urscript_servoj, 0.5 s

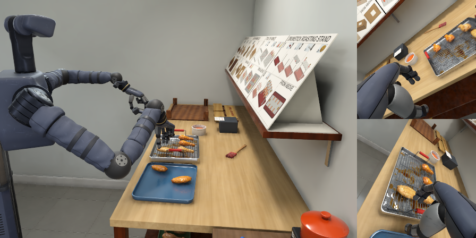R joints 48 22 -39 97 50 -82 -1, 578 -62 999, 1 0 -100, 69 72 1, 54, tips 15 12 125, 24 81 125, 6 82 126, -10 40 65, -22 40 58. L joints 91 72 -92 101 86 -44 5, 584 335 1069, 13 -6 -99, -90 41 -14, 55, tips 15 -12 125, 24 -81 125, 6 -82 125, -10 -40 66, -21 -39 60. Torso joints 750. Base. Camera 144 -1225 1471, 39 88 -28, 92 -40 1
servoj([0.8389, 0.3848, -0.6884, 1.6890, 0.8657, -1.4267, -0.0088]) # right
rq_move(111) # right
set_thumb([0.015, 0.012, 0.125]) # right
set_index([0.024, 0.081, 0.125]) # right
set_middle([0.006, 0.082, 0.126]) # right
set_ring([-0.010, 0.040, 0.065]) # right
set_little([-0.022, 0.040, 0.058]) # right
servoj([1.5833, 1.2644, -1.5984, 1.7610, 1.5068, -0.7660, 0.0938]) # left
rq_move(109) # left
set_thumb([0.015, -0.012, 0.125]) # left
set_index([0.024, -0.081, 0.125]) # left
set_middle([0.006, -0.082, 0.125]) # left
set_ring([-0.010, -0.040, 0.066]) # left
set_little([-0.021, -0.039, 0.060]) # left
set_torso([0.750])
set_base([0.000, 0.000, 0.0000])

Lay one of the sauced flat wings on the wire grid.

servoj([0.6383, 0.5856, -0.5857, 1.9841, 0.7225, -1.4833, 0.3149]) # right
rq_move(110) # right
set_thumb([0.015, 0.012, 0.124]) # right
set_index([0.023, 0.081, 0.125]) # right
set_ring([-0.010, 0.040, 0.066]) # right
set_little([-0.021, 0.039, 0.059]) # right
servoj([1.5826, 1.2629, -1.5987, 1.7584, 1.5068, -0.7657, 0.0929]) # left
rq_move(110) # left
set_index([0.024, -0.082, 0.125]) # left
set_ring([-0.010, -0.040, 0.065]) # left
set_base([0.000, 0.000, -0.0003])
